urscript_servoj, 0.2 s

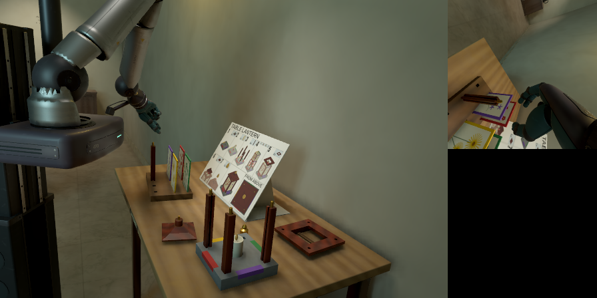R joints -49 42 43 124 38 -41 -99, 136 477 1046, 56 25 -79, -41 91 0, 41, tips 15 19 124, 24 75 125, 6 75 125, -10 40 66, -22 39 59. Torso joints 832. Base. Camera 507 -671 1294, -8 96 -26, 99 10 7
servoj([-0.8608, 0.7309, 0.7542, 2.1718, 0.6626, -0.7072, -1.7325])
rq_move(147)
set_thumb([0.015, 0.019, 0.124])
set_index([0.024, 0.075, 0.125])
set_middle([0.006, 0.075, 0.125])
set_ring([-0.010, 0.040, 0.066])
set_little([-0.022, 0.039, 0.059])
set_torso([0.832])
set_base([0.000, 0.000, 0.0000])

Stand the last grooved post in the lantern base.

servoj([-0.9513, 0.8500, 0.7275, 2.1378, 0.6338, -0.8135, -1.7034])
set_little([-0.021, 0.039, 0.059])
